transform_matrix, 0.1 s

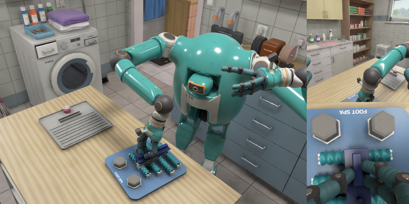R 536 -77 82, 23 -20 -95, -46 -88 7, 7, tips 0 -12 145, 12 12 146, -12 12 146. L 444 175 454, 46 -88 -7, -89 -46 -3, 126, tips 0 75 145, 12 -74 147, -12 -74 147. Base. Camera 1205 297 855, -73 -38 -56, -47 88 3
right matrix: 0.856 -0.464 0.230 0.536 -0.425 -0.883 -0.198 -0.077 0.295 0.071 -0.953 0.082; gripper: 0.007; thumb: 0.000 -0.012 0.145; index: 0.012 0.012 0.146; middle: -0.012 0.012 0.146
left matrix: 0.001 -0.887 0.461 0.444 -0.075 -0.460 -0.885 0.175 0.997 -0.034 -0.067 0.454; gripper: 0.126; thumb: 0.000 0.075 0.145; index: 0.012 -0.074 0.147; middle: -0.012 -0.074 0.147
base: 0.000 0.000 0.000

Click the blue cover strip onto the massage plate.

right matrix: 0.858 -0.463 0.223 0.536 -0.427 -0.883 -0.193 -0.077 0.286 0.071 -0.955 0.080; gripper: 0.000; thumb: 0.000 0.014 0.130; index: 0.012 -0.011 0.135; middle: -0.012 -0.010 0.135
left matrix: 0.001 -0.887 0.461 0.443 -0.075 -0.460 -0.885 0.175 0.997 -0.034 -0.067 0.453
